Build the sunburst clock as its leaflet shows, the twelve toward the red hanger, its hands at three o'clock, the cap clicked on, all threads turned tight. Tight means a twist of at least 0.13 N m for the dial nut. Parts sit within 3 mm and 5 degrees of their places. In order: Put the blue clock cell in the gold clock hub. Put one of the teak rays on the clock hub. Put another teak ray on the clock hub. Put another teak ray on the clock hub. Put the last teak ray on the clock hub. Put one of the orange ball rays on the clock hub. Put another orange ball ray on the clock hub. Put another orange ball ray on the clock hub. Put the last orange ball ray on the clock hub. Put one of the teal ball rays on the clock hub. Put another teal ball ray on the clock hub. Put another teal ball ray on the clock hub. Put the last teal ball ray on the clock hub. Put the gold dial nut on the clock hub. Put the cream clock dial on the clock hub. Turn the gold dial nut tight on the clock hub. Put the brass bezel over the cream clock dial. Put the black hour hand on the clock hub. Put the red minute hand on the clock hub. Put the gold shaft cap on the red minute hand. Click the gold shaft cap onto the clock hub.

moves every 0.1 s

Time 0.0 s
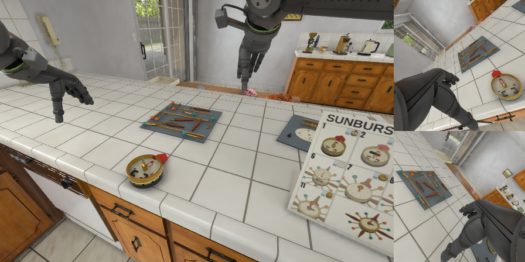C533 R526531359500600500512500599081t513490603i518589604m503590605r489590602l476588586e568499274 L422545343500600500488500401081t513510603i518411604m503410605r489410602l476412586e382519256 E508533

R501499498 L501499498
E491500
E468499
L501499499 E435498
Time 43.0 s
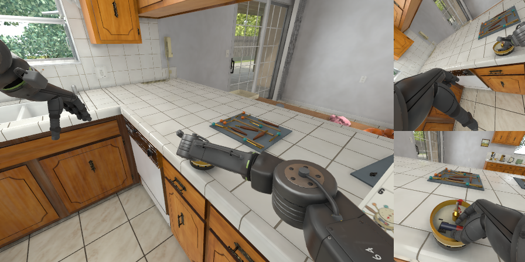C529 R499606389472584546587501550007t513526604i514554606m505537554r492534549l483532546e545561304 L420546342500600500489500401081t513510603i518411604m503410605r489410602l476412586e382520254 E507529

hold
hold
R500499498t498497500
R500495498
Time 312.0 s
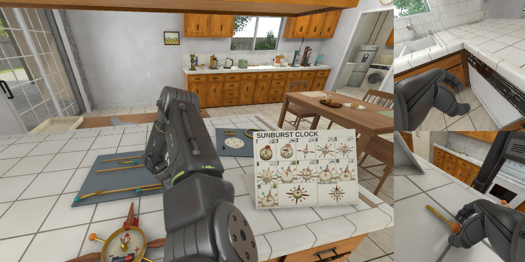C529 R483639366533593518547500412035t512515605i520563605m505563605r492533555l482533550e485538353 L355615207503588548599490513032t513483605i520439605m505438605r492466555l482467550e426575130 E420529

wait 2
Rt500506500i500495500m500495500
hold
Ri500495500
Rt500505500i500495500m500495500
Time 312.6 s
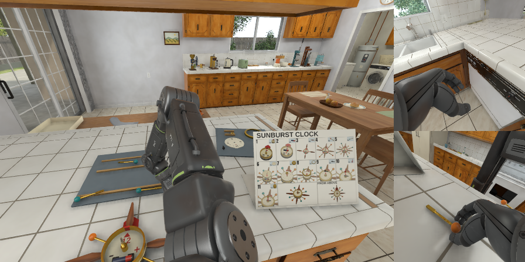C529 R483639366533593518547500412026t512520605i520559605m505558605r492533555l482533550e485538353 L355615207503588548599490513032t513483605i520439605m505438605r492466555l482467550e426575130 E420529

Rt500504500i500495500m500495500
Rt500505500i500495500
Rt500504500i500495500m500495500
Rt501500500i500495500m500499500
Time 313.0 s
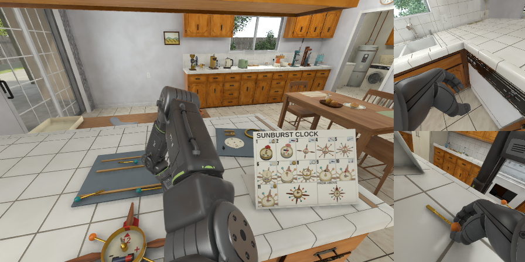C529 R483639366533593518547500412018t512524605i521554606m505554605r492533555l482533550e485538353 L355615207503588548599490513032t513483605i520439605m505438605r492466555l482467550e426575130 E420529

Rt501505498i499498499m500498499
Rt501513496i499496498m500496498r500501498l501500499
Rt501518494i498494497m500494497r500500497l501500498
Rt501513496i499494498m500495498
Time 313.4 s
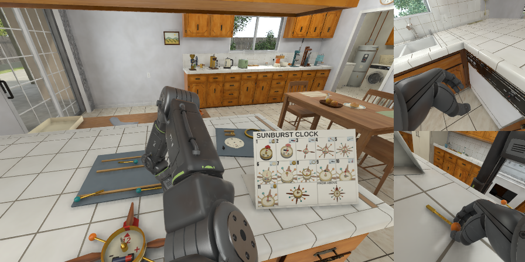C529 R483639366533593518547500412016t513525604i520553605m505554605r492534554l482533549e485538353 L355615207503588548599490513032t513483605i520439605m505438605r492466555l482467550e426576130 E420529

Rm500494498r500500498l501500498
Rr500500498l501500498
Rt501513496i499493498r500500498
Rm499493497r500500498l500500498
Rr500500498l500500498
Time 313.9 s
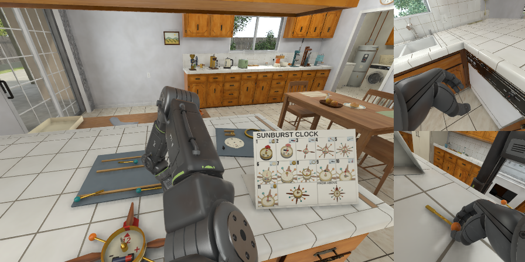C529 R483639366533593518547500412015t512526604i521553605m505554605r492533550l483533546e485538353 L355615207503588548599490513032t513483605i520439605m505438605r492466555l482467550e426575130 E420529

Rr500500498
Rt502514496l501499500
Rr500501499
hold
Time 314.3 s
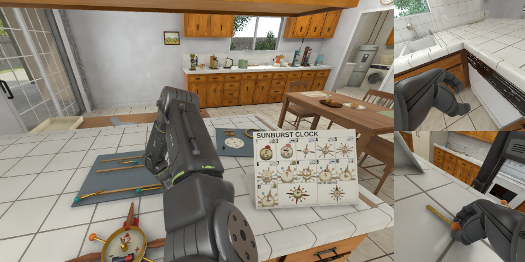C529 R483639366533593518547500412015t513526604i521553605m505553605r492534549l483532545e485538353 L355615207503588548599490513032t513483605i520439605m505438605r492466555l482467550e426575130 E420529

Rt501514496
hold
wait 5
R501487499
R500475499500501500500
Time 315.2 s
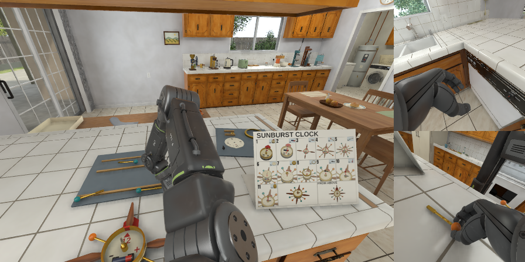C529 R483638366533593517547500412015t512526604i521553605m505553605r492534549l483532545e485537353 L355615207503588548599490513032t513483605i520439605m505438605r492466555l482467550e426575130 E420529

R497468498500507499500e498477491
R493470497500515499500e494481491
R490479497499524498500e495493496
R487488498499531498500
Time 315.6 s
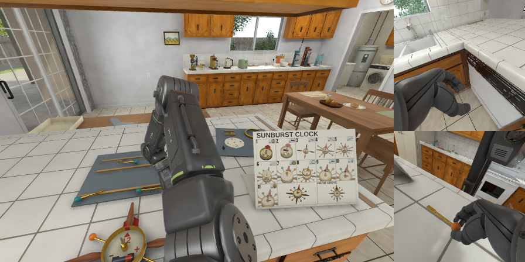C529 R480629365537592511531499405015t512526604i521553605m505553605r492534549l483532545e485531351 L355615208503588548599490513032t513483605i520439605m505438605r492466555l482467550e426576131 E420529

R486494498499536498500
R486497498499537498500
R486497497499538499500
R486497497499538499500
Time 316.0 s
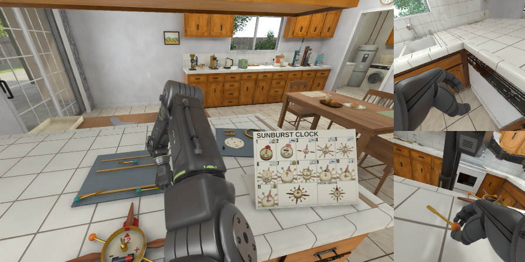C529 R476628364540592494489498401015t512526604i521553605m505553605r492534549l483532545e487534352 L355615207503588548599490513032t513483605i520439605m505438605r492466555l482467550e426575130 E420529

R485497497499538499500
R486497497498538499500
R486497497498538499500
R486497496498538499500
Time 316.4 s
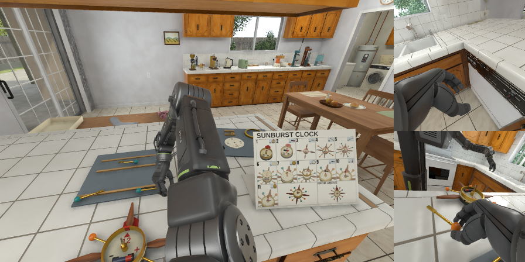C529 R470627363535591476449497414015t512526604i521553605m505553605r492534549l483532545e493535354 L355615207503588548599490513032t513483605i520439605m505438605r492466555l482467550e426576130 E420529

R486497496498537500500
R487497496498537500500
R487497496498538500500
R487497495498538500500
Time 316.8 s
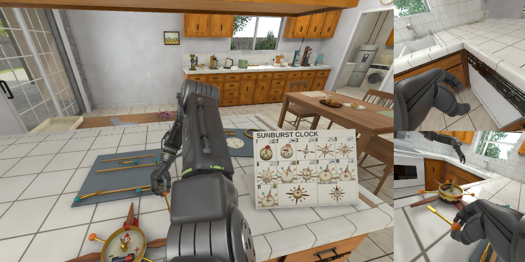C529 R465627361522590462418496443015t512526604i521553605m505553605r492534549l483532545e498533354 L355615207503588548599490513032t513483605i520439605m505438605r492466555l482467550e426576130 E420529

R487497495498538500500
R488497496498538501500
R490498496498538501500
R491500495498536501500
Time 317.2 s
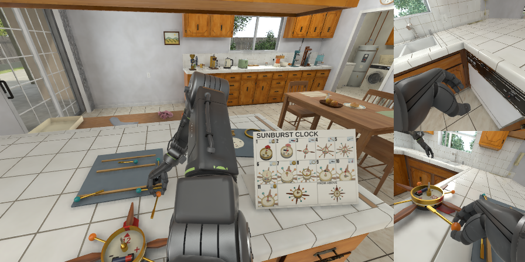C529 R460626360503589454402494483015t512526604i521553605m505553605r492534549l483532545e503529352 L355615207503588548599490513032t513483605i520439605m505438605r492466555l482467550e426576130 E420529

R492508493498529501500
R491517491499521500500
R492525489500512500500
R495527490
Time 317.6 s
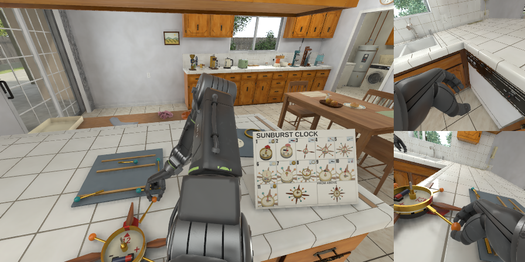C529 R457632357492588454400494506015t512526604i521553605m505553605r492534549l483532545e507530352 L355615207503588548599490513032t513483605i520439605m505438605r492466555l482467550e426576131 E420529

R498520493
R500511496
hold
hold
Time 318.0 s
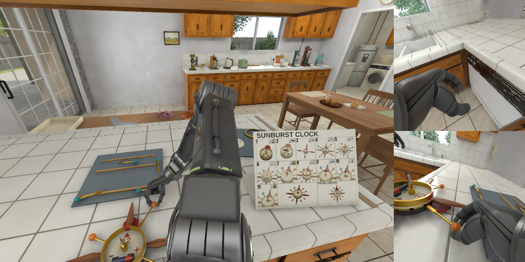C529 R456636356491589454400494507015t512526604i521553605m505553605r492534549l483532545e508534354 L355615207503588548599490513032t513483605i520439605m505438605r492466555l482467550e426576130 E420529

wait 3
R500499495
R500499492
R500499490
R500499491
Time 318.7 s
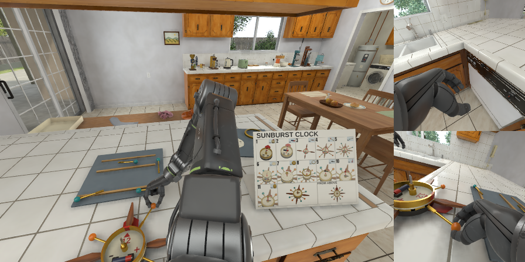C529 R456636354491589454400494507015t512526604i521553605m505553605r492534549l483532545e509534354 L355615207503588548599490513032t513483605i520439605m505438605r492466555l482467550e426576130 E420529

R500499494
hold
hold
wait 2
R500499497
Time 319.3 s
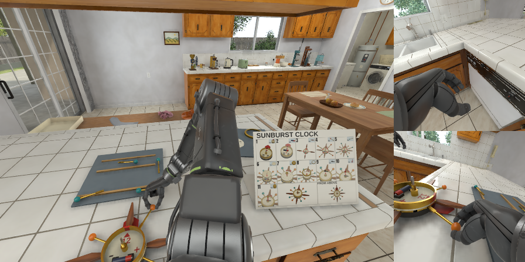C529 R456636353491589454400494507015t512526604i521553605m505553605r492534549l483532545e509534354 L355615207503588548599490513032t513483605i520439605m505438605r492466555l482467550e426576130 E420529

R500499495
R499499493
R499499493
R499499493
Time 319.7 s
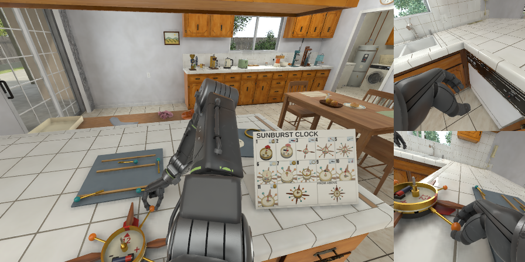C529 R455636352491589454400494507015t512526604i521553605m505553605r492534549l483532545e509533354 L355615207503588548599490513032t513483605i520439605m505438605r492466555l482467550e426576131 E420529

R499499493
R499499493
R499499493
R499499493
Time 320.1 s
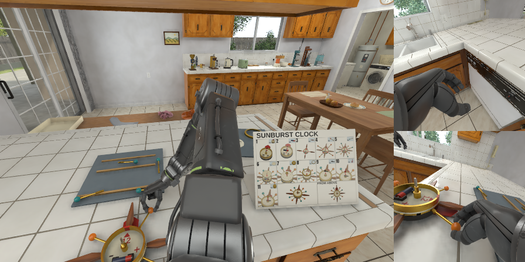C529 R455636350491589454400494507015t512526604i521553605m505553605r492534549l483532545e509533354 L355615207503588548599490513032t513483605i520439605m505438605r492466555l482467550e426576131 E420529

R499499492
R499499492
R499499493
R499499495
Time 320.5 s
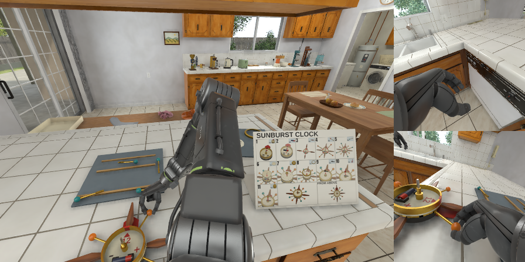C529 R454636347492589455400494507015t512526604i521553605m505553605r492534549l483532545e510533353 L355615207503588548599490513032t513483605i520439605m505438605r492466555l482467550e426576131 E420529

hold
hold
hold
Rt501507498i499497499m500497499
Rt501500500i500500501m500499500
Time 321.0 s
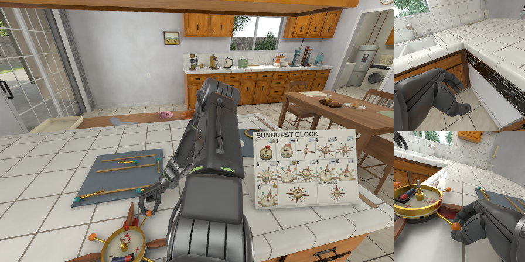C529 R454636347491589454400494507016t512525604i520553605m504554605r492534549l483532545e510533353 L355615207503588548599490513032t513483605i520439605m505438605r492466555l482467550e426576130 E420529

Rt500499500i500501500m500501500
Rt500499500i500502500m500502500
Rt500498500i500502500m500503500
Rt500498500i500503500m500503500
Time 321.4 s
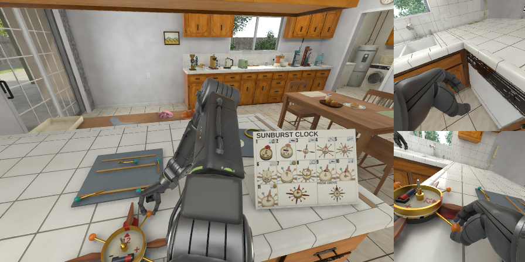C529 R454636347491589454400494507020t512523604i520555605m504556605r492534549l483532545e510533353 L355615207503588548599490513032t513483605i520439605m505438605r492466555l482467550e426576131 E420529

Rt500494500i500506500m500506500r500500502l500500501
Ri500506500r500500503l500500503
Rm501504500l500500502
hold
Rr500500502l500500501
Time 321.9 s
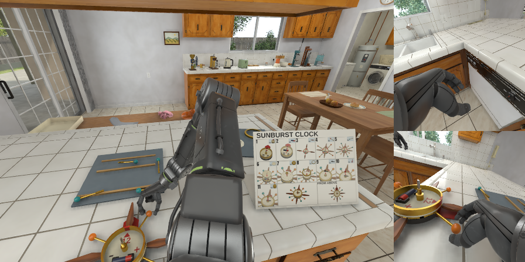C529 R454636347491589454400494507032t512518604i521561606m505562605r492534552l482532548e510533353 L355615207503588548599490513032t513483605i520439605m505438605r492466555l482467550e426576131 E420529

hold
Rt501499500i499500500l500500501
Rr500500502l500500501
R501494502
R503484507
R504476511r500500501l500501501
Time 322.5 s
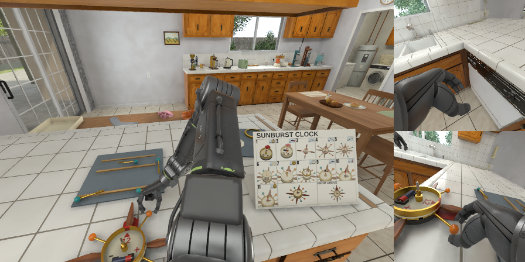C529 R454634348491589454400494507032t513517604i520561606m505562605r492534555l482532549e510532353 L355615207503588548599490513032t513483605i520439605m505438605r492466555l482467550e426576130 E420529

R504471513
R503475511
R502484507
R502492503
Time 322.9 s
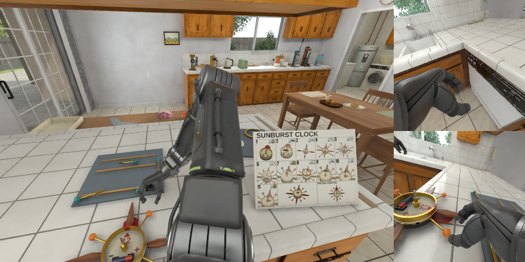C529 R455626352492589455400494507032t513517604i520561606m505562605r492534555l482533550e508525350 L355615208503588548599490513032t513483605i520439605m505438605r492466555l482467550e426576131 E420529

hold
hold
hold
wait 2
R497499511504500500500t500499500i500502500m500501500
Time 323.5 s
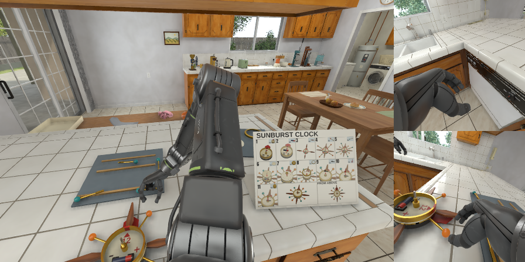C529 R455626352491589455400494507032t513517604i520561606m505562605r492534555l482533550e508525350 L355615207503588548599490513032t513483605i520439605m505438605r492466555l482467550e426576131 E420529

R494498524509501499500
R490498542515501498500
R486497554519502497500t500499500
R484497562523502497500e485503502
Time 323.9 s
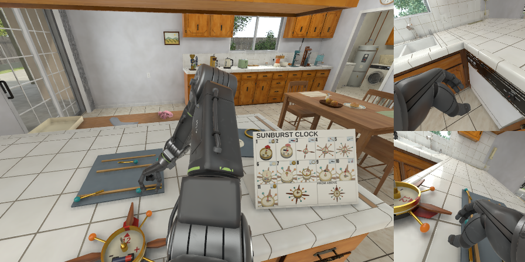C529 R451626366493595469400495507035t513516604i520563606m505563605r492534555l482533550e506525350 L355615207503588548599490513032t513483605i520439605m505438605r492466555l482467550e426576131 E420529

R483497566524502497500
R483497567525502496500
R482497568525502496500
R482497569526502496500
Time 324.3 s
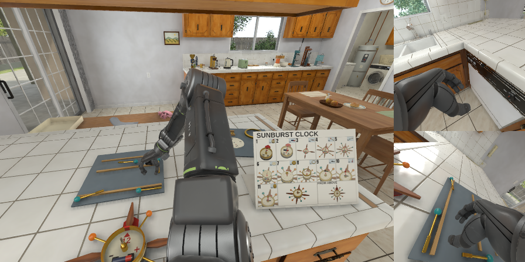C529 R445625389497600496400497508035t513516604i520563606m505563605r492534555l482533550e501527351 L355615207503588548599490513032t513483605i520439605m505438605r492466555l482467550e426575130 E420529

R482497569526502496500
R483498567526502496500
R483498564525502496500
R486498554521502497500
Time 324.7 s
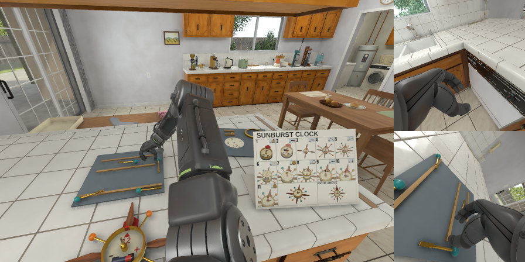C529 R439625412502597522400500509035t513516604i520563606m505563605r492534555l482533550e494534353 L355615207503588548599490513032t513483605i520439605m505438605r492466555l482467550e426575130 E420529

R490498542516502498500
R494498526511502499500
R498498512506501500500
hold
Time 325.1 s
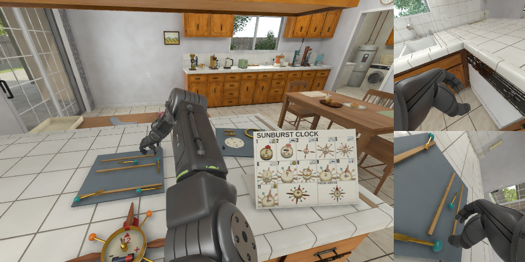C529 R437624421504594533401500510035t513516604i520563606m505563605r492534555l482533550e490539354 L355615207503588548599490513032t513483605i520439605m505438605r492466555l482467550e426575130 E420529

R501499500
hold
hold
hold
hold
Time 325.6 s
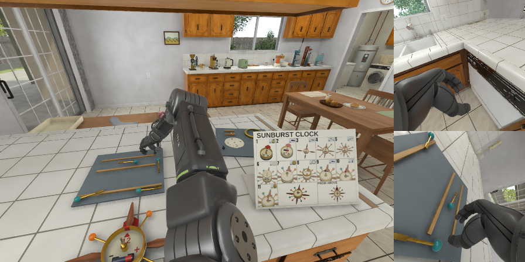C529 R437625421503594534401500510035t513516604i520563606m505563605r492534555l482533550e490540355 L355615207503588548599490513032t513483605i520439605m505438605r492466555l482467550e426575130 E420529

R510507500
R519515501
R524523504500499500500
R522527506
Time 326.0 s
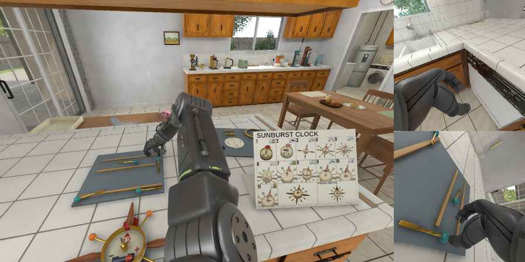C529 R442630422503594534400500510035t513516604i520563606m505563605r492534555l482533550e493543356 L355615207503588548599490513032t513483605i520439605m505438605r492466555l482467550e426575130 E420529

R516527507
R509523506
R505515504501500500500
hold
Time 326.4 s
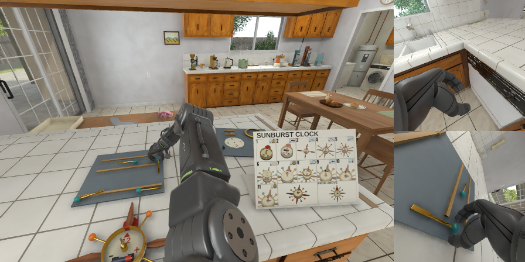C529 R444637424503594533400500509035t513516604i520563606m505563605r492534555l482533550e495551357 L355615207503588548599490513032t513483605i520439605m505438605r492466555l482467550e426575130 E420529

hold
hold
hold
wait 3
R501498498
